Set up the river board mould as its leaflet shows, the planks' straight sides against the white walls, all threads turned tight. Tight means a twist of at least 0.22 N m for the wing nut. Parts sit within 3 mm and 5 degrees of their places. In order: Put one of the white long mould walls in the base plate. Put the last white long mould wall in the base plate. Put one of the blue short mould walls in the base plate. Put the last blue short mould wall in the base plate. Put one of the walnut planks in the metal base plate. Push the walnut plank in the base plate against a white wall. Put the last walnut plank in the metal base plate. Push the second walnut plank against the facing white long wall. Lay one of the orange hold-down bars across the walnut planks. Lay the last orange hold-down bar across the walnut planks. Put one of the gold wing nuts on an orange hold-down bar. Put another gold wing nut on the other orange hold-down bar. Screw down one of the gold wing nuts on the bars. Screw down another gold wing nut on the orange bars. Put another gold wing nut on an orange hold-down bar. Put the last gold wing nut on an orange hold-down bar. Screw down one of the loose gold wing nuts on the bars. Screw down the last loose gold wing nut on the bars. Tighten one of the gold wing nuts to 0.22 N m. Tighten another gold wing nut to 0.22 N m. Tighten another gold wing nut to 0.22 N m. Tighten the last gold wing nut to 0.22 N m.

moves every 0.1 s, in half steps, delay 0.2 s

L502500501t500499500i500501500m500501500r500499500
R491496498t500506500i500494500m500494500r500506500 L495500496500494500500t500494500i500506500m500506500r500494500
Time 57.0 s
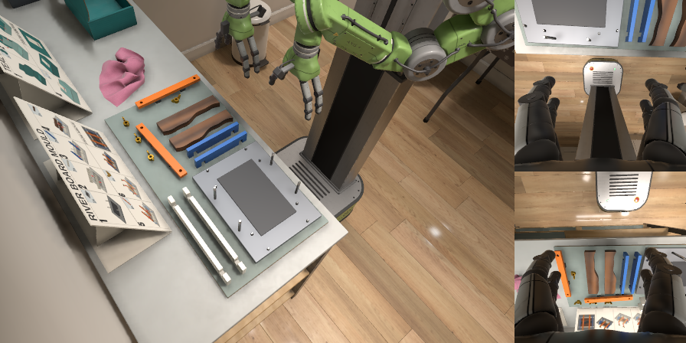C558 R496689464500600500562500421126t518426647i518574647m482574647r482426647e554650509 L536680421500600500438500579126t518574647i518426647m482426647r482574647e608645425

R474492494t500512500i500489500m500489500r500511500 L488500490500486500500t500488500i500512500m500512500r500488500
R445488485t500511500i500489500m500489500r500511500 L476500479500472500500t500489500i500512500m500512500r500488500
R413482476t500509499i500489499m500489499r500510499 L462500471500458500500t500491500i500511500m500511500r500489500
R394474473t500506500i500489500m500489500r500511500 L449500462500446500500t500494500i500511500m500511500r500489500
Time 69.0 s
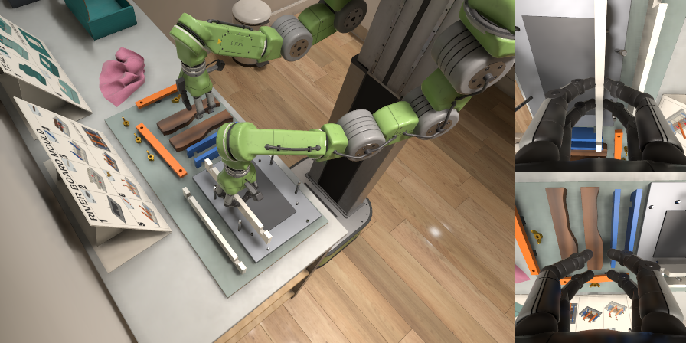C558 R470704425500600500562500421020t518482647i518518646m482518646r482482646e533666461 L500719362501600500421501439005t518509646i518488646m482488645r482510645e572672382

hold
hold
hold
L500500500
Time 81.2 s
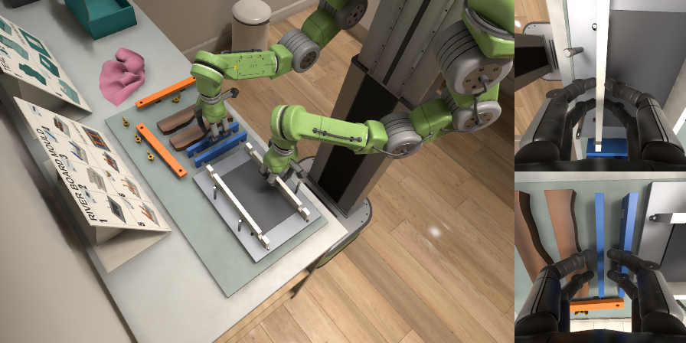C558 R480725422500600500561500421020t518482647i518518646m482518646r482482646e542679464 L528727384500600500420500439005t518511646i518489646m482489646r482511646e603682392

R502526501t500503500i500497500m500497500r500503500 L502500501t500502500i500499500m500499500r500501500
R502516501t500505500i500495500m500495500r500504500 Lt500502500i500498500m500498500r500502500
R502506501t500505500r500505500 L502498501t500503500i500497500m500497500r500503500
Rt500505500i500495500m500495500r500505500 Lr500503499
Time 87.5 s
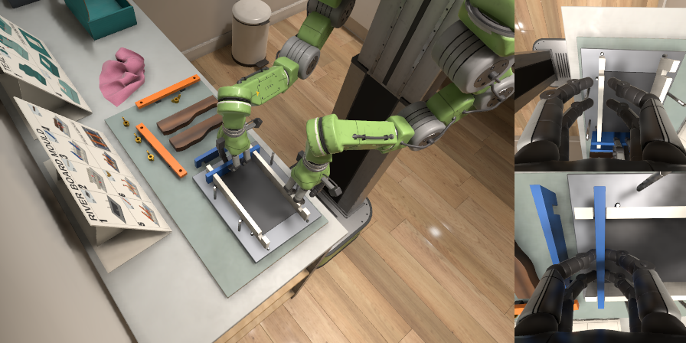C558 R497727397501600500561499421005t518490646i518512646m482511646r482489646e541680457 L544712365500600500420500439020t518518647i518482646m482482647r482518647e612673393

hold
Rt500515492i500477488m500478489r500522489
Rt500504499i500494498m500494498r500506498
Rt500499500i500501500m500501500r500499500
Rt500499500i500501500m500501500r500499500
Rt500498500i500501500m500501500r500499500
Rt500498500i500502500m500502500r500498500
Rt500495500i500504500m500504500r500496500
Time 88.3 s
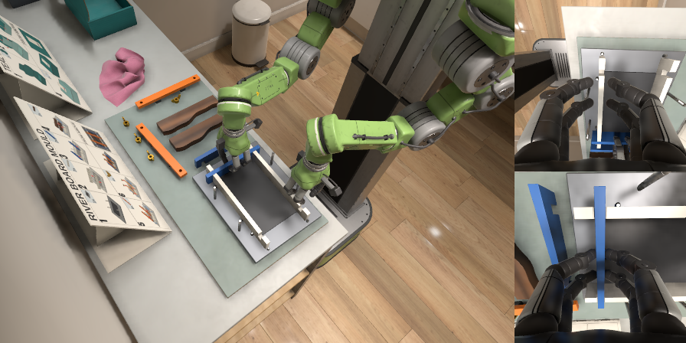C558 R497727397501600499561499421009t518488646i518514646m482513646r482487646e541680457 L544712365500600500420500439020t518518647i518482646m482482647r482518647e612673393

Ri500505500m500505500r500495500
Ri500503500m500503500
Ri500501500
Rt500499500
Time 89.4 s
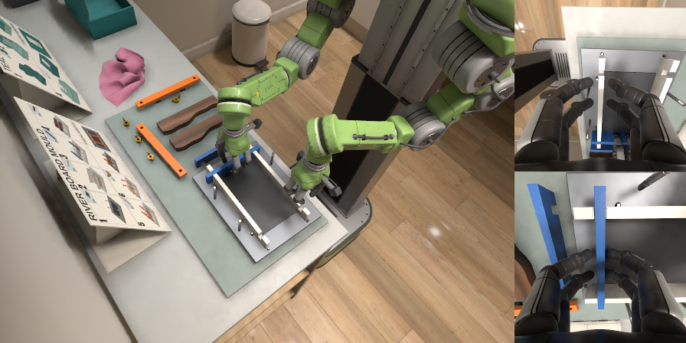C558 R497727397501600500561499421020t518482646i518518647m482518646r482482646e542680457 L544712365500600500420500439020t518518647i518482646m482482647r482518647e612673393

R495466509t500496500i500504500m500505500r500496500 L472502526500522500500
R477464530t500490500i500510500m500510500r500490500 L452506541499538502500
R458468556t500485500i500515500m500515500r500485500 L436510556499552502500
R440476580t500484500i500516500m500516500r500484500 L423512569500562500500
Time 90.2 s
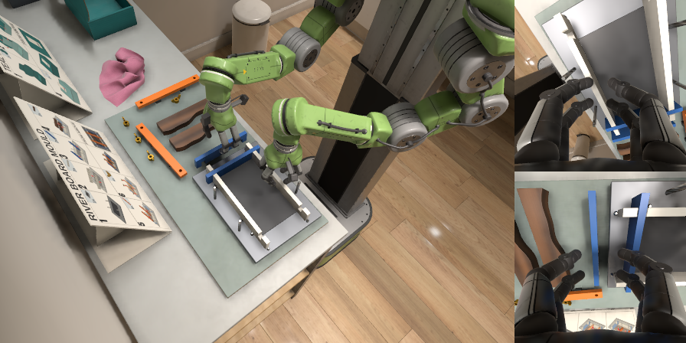C558 R485718412501600499561499421055t518464647i518535647m482535646r482465646e540675461 L526715380501600499401501485020t518518647i518482646m482482647r482518647e599672391

R426486600503500503500 L415510575502570504500
R426486600 L416510573500570503500
R425486597 L418514572500568503500
R432486589 L422520567502562504500
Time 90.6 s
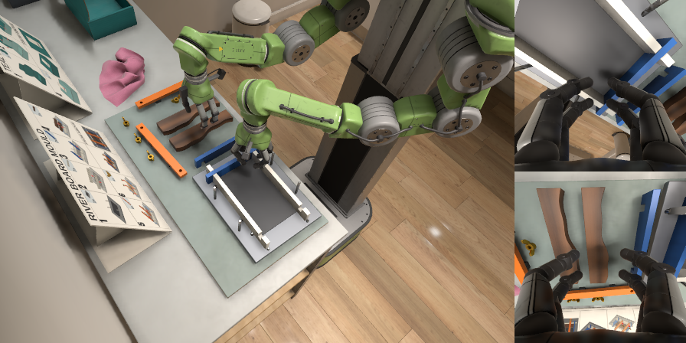C558 R468715433501600499561499421058t518463647i518537647m482537646r482463646e536672464 L507718395501600500406501534020t518518647i518482646m482482647r482518647e582670394

R442488577 L432522558503554503500
R458490556 L454520542503540503500
R476492535 L474514525502524504500
R493494515 L491508511502512504500
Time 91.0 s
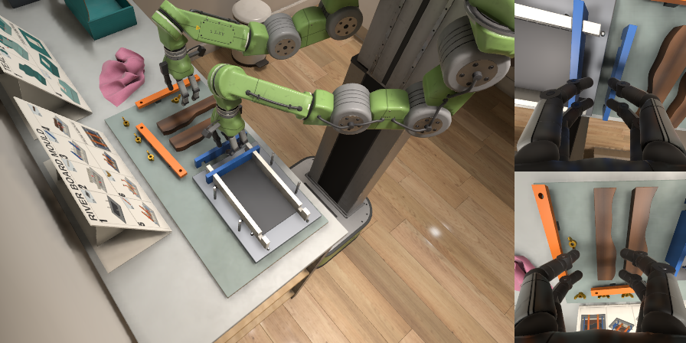C558 R454713451501600499561499421058t518463647i518537647m482537646r482463646e527669466 L491722409501600499430502571020t518518647i518482646m482482647r482518647e566666400

L499502502
hold
hold
L502498501
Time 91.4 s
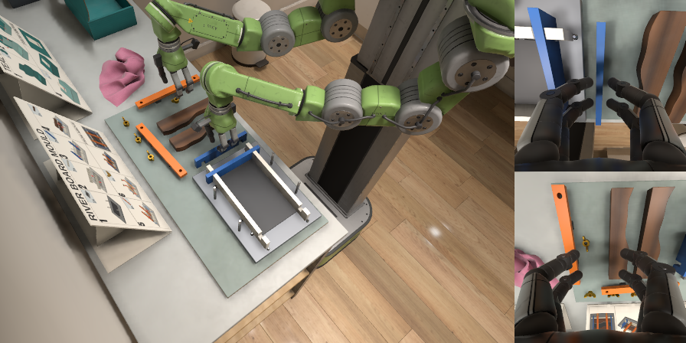C558 R450712456501600500561499421058t518463647i518537647m482537646r482463646e524668467 L487724413501600500439500579020t518518647i518482646m482482647r482518647e563666401

hold
hold
R503498500
hold
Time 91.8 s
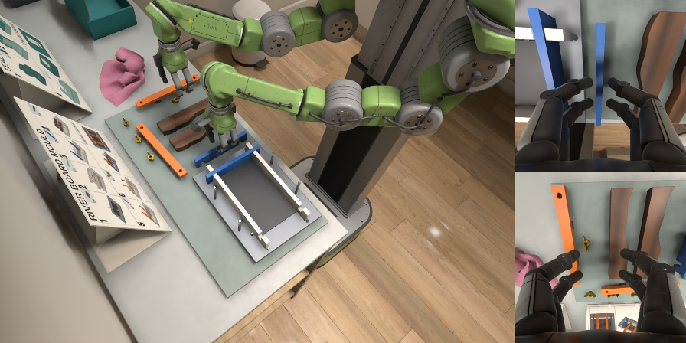C558 R450712456500600500561500421058t518463647i518537647m482537646r482463646e524668467 L486724413500600500439500579020t518518647i518482646m482482647r482518647e563666401

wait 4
R504496498
hold
hold
hold
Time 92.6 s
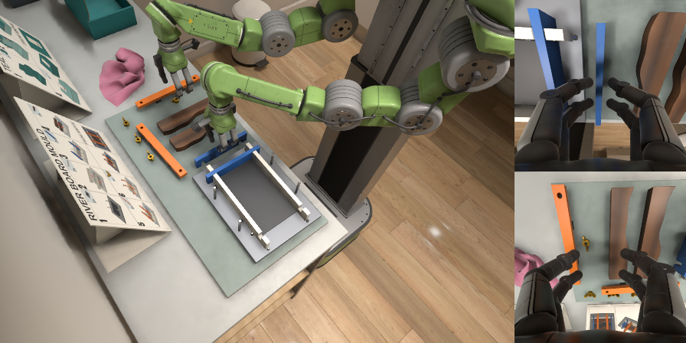C558 R450712456500600500561500421058t518463647i518537647m482537646r482463646e524668467 L487724413500600500439500579020t518518647i518482646m482482647r482518647e563666401

L504512498
L506524500
L506530500500502500500
L503526500t500496500i500502501m500503500r500497500
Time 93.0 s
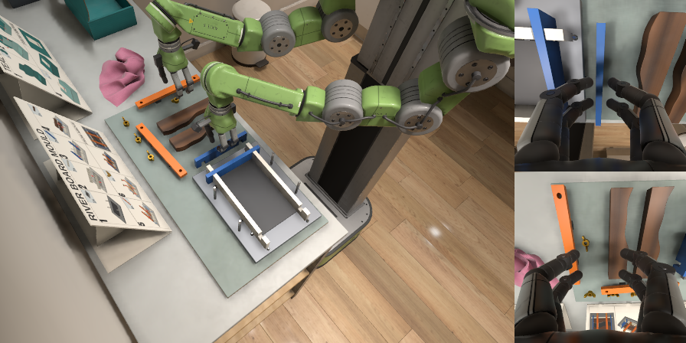C558 R450712456500600500561500421058t518463647i518537647m482537646r482463646e524668467 L487725413500600500439500579020t518518647i518482646m482482647r482518647e563666401

L501516498t500494500i500504501m500505500r500495500
Lt500494500i500505500m500505500r500495500
L503498500t500494500i500506500m500506500r500494500
Lt500494500i500506500m500506500r500494500
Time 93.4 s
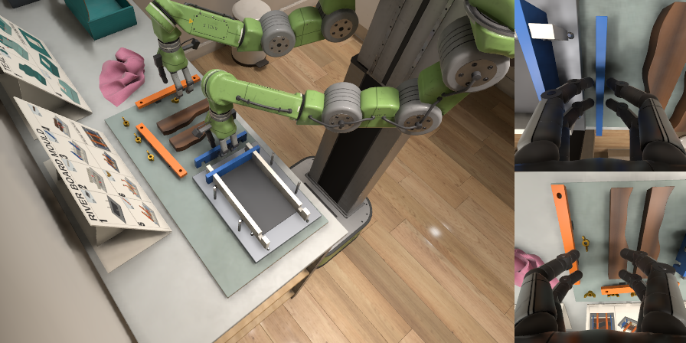C558 R450712456500600500561500421058t518463647i518537647m482537646r482463646e524668467 L487731413500600500439500580015t519515647i518483647m482484647r482516647e563668401

Lt500499500i500501500m500501500r500494500
Lt500493496i500509496m500509496r500492496
Lt500484492i500522489m500522489r500480489
Lt500476486i500533480m500534479r500469480
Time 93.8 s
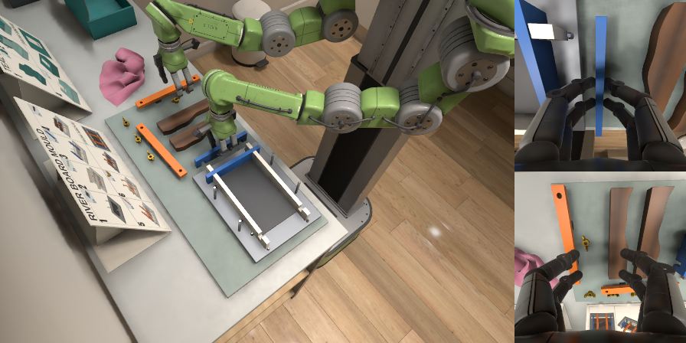C558 R450712456500600500561500421058t518463647i518537647m482537646r482463646e524668467 L487731413500600500439500580009t519511648i518486648m482487648r482512648e563668401

Lt500475486i500535478m500536478r500467479
Lr500468480
Lm500535479
hold
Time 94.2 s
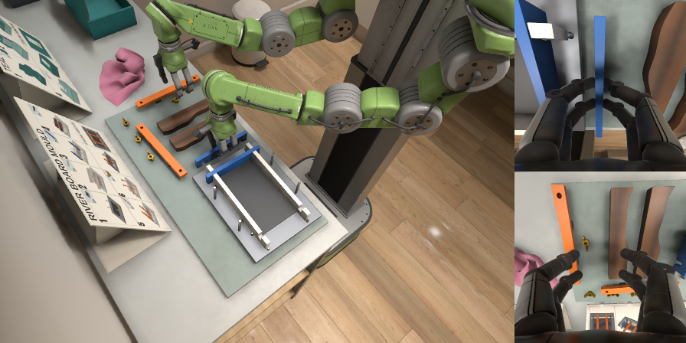C558 R450712456500600500561500421058t518463647i518537647m482537646r482463646e524668467 L487731413500600500439500580005t519509646i518488646m482488646r482510646e564669401

Lm500534479
L503500500
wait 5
L503496497
hold
hold
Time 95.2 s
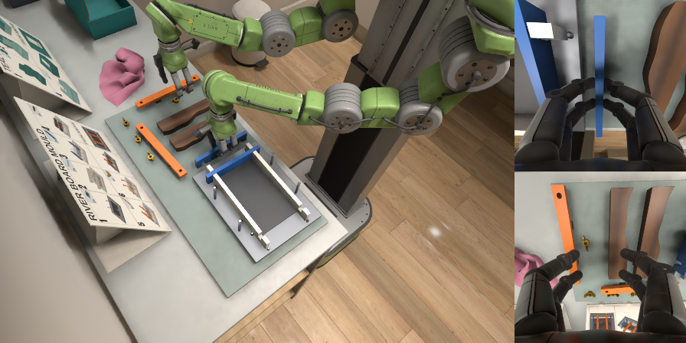C558 R450712456500600500561500421058t518463647i518537647m482537646r482463646e524668467 L487731413500600500439500580005t519509646i518488646m482488646r482510646e564669401

hold
R502508491 L504480498
R501520480 L509458492
R501534464 L519430477
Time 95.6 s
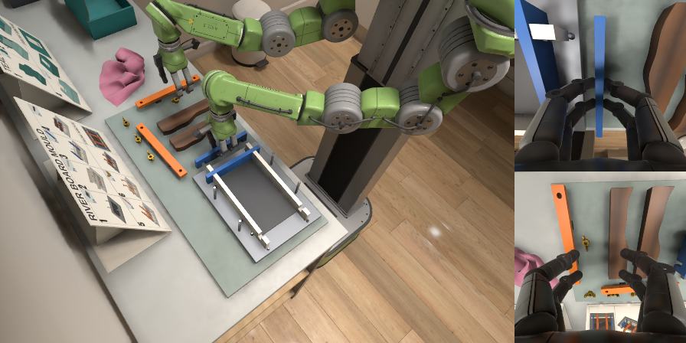C558 R450712455500600500561500421058t518463647i518537647m482537646r482463646e524668467 L487731412500600500439500580005t519509646i518488646m482488646r482510646e564669401

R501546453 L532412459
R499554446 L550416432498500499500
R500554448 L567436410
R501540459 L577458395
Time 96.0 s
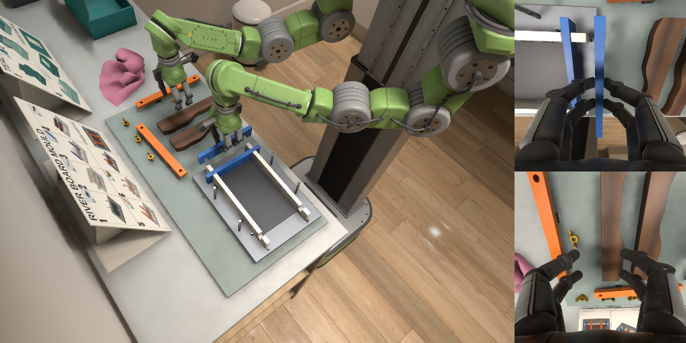C558 R449721448501600500561500421058t518463647i518537647m482537646r482463646e523672465 L491716406499600500439499580005t519509646i518488646m482488646r482510646e567665399

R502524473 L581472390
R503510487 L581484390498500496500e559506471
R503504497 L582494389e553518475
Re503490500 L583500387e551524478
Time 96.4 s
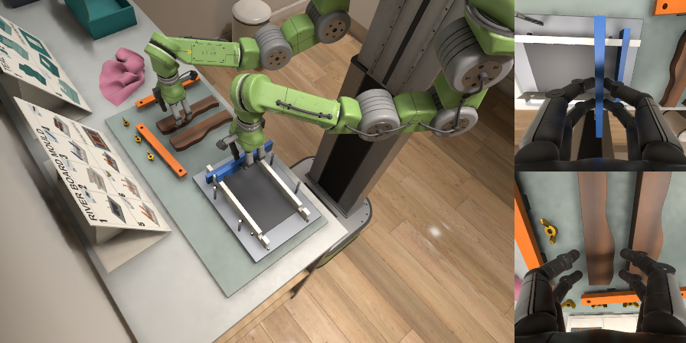C558 R449728440501600500561500421058t518463647i518537647m482537646r482463646e522676462 L505708388499600500439499580005t519509646i518488646m482488646r482510646e581663392

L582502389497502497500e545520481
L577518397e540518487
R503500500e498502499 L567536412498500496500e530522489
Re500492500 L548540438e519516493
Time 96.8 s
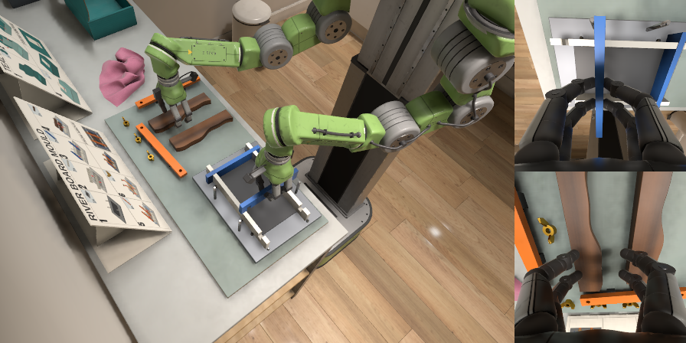C558 R449729440500600500561500421058t518463647i518537647m482537646r482463646e522675462 L523707362499600499440500580005t519509646i518488646m482488646r482510646e592667387

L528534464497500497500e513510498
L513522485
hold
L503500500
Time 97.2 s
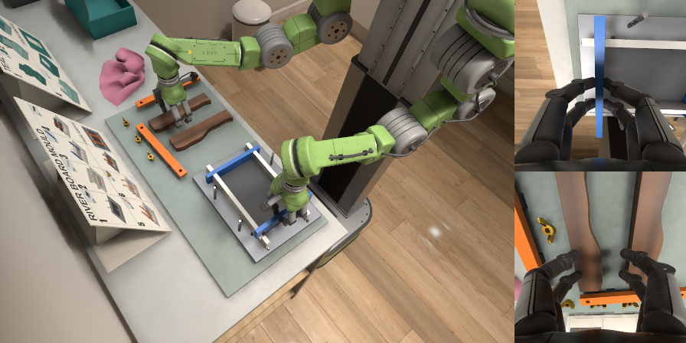C558 R449729440500600500561500421058t518463647i518537647m482537646r482463646e522675462 L531715351501600499440501580005t519509646i518488646m482488646r482510646e597671386

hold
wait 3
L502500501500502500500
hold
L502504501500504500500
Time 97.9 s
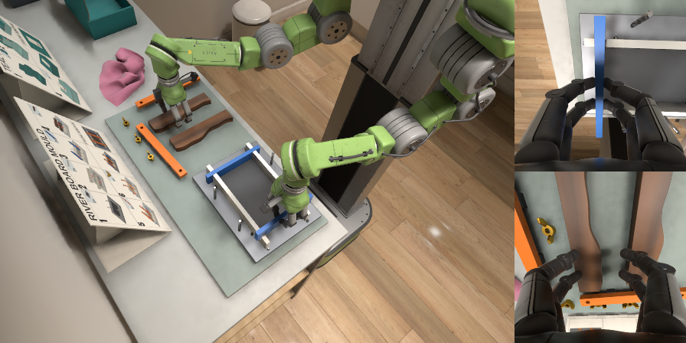C558 R449729440500600500561500421058t518463647i518537647m482537646r482463646e522675462 L532716350501600498440502580005t519509646i518488646m482488646r482510646e598671386

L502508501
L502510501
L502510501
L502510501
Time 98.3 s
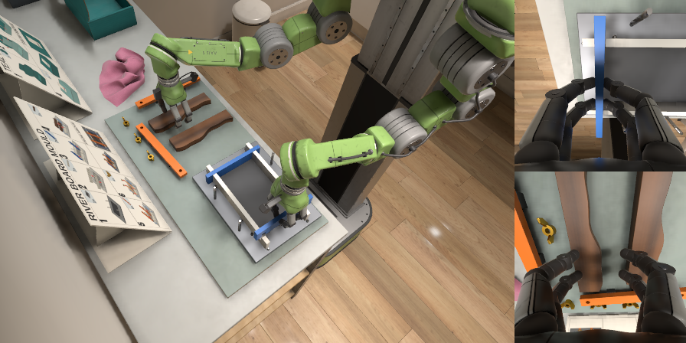C558 R449729440500600500561500421058t518463647i518537647m482537646r482463646e522675462 L531717350501600498442502581005t519509646i518488646m482488646r482510646e598672386

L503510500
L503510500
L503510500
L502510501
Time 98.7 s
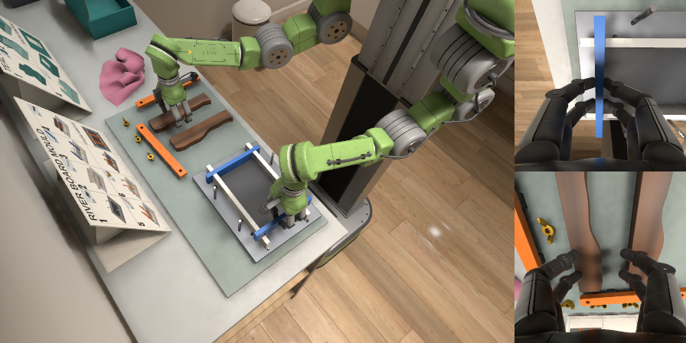C558 R449729440500600500561500421058t518463647i518537647m482537646r482463646e522675462 L531719351501600498442502581005t519509646i518488646m482488646r482510646e598673386

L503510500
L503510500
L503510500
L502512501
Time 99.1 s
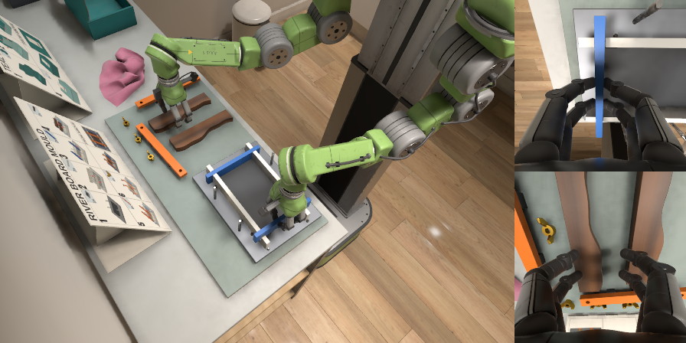C558 R449729440500600500561500421058t518463647i518537647m482537646r482463646e522675462 L531722350501600498442502581005t519509646i518488646m482488646r482510646e598674386

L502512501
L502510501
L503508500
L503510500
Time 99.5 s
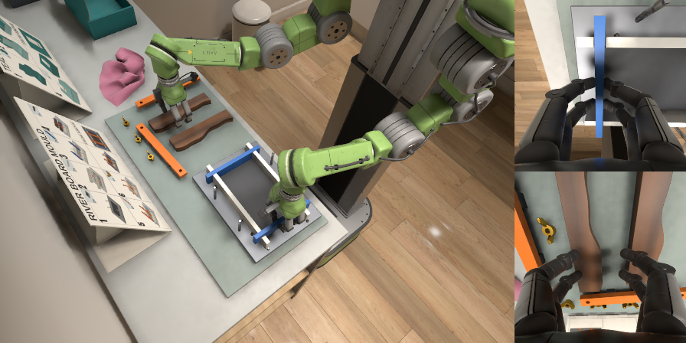C558 R449729440500600500561500421058t518463647i518537647m482537646r482463646e522675462 L531724351501600498442502581005t519509646i518488646m482488646r482510646e598676386

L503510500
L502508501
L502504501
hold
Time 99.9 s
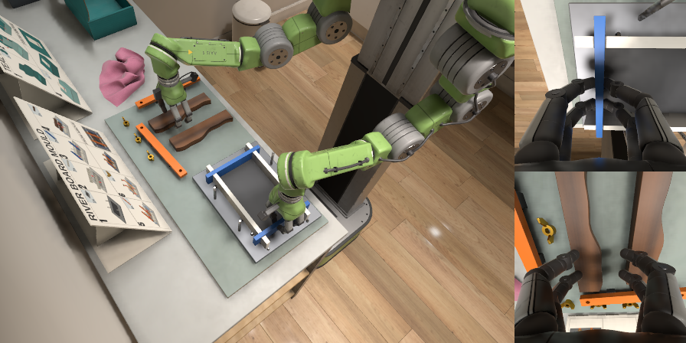C558 R449729440500600500561500421058t518463647i518537647m482537646r482463646e522675462 L531727350501600498442502581005t519509646i518488646m482488646r482510646e599677386

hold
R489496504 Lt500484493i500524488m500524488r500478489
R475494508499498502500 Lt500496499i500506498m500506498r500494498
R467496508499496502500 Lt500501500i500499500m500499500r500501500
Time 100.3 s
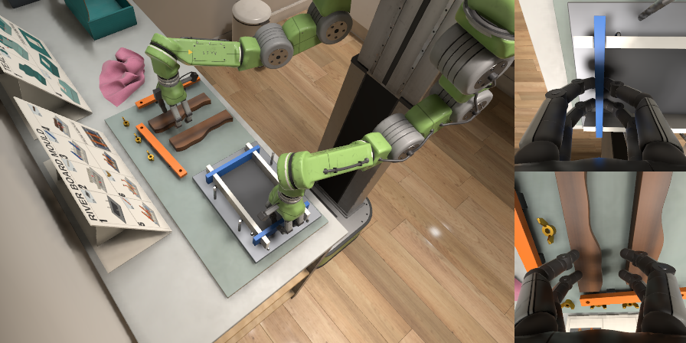C558 R449729440500600500561500421058t518463647i518537647m482537646r482463646e522675462 L531727350501600498442502581005t519509646i518488646m482488646r482510646e599677386

R471500507500496500500 Lt500501500i500499500m500499500r500501500
R482502506 L503500500t500502500i500499500m500499500r500501500
Lt500502500i500498500m500498500r500502500
L503496500t500506499i500495499m500495499r500505499
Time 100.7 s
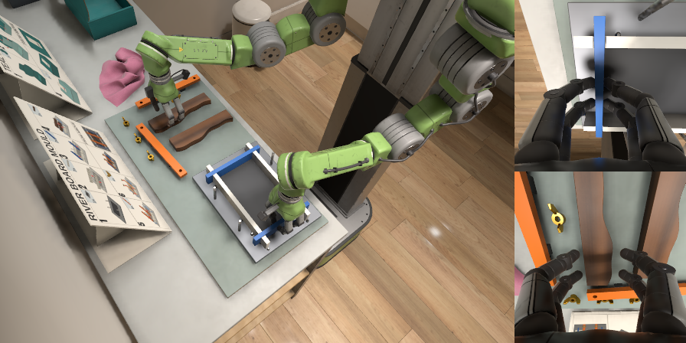C558 R443729441500600500563500422058t518463647i518537647m482537646r482463646e517674462 L531727351501600498442502581010t519511647i518485647m482486647r482512646e599677386

R503496500 L503492500r500506500
L502480501t500504500i500498500m500497500r500504500
L502468501
L500450500502500501500
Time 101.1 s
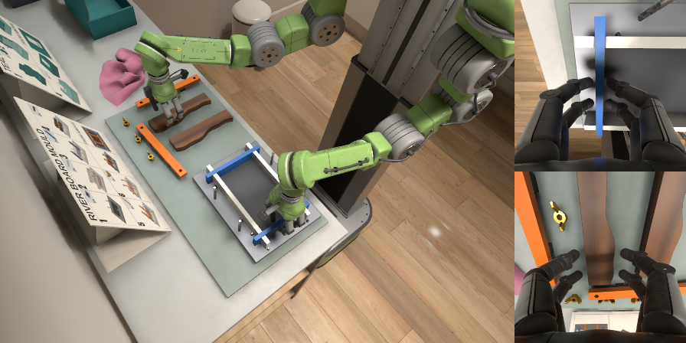C558 R442729441500600500563500422058t518463647i518537647m482537646r482463646e516674462 L532726350501600498442502581019t519517646i518481646m482482646r482517646e599677386

L503440500m500501500
L503446500502500501500
L503460500503500500500
L503478500
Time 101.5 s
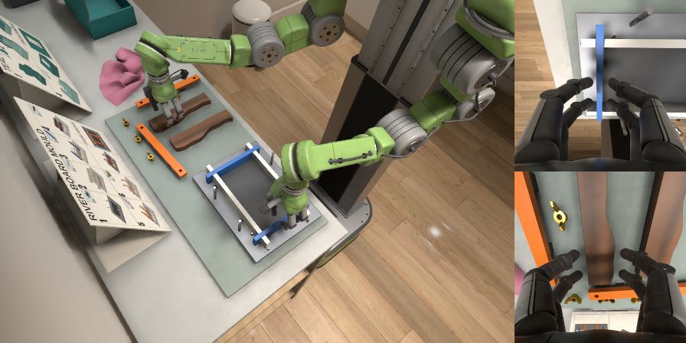C558 R442729441500600500563500422058t518463647i518537647m482537646r482463646e516673461 L531716351500600499441501581020t519518647i518482647m482482647r482517646e598672386

hold
hold
hold
hold
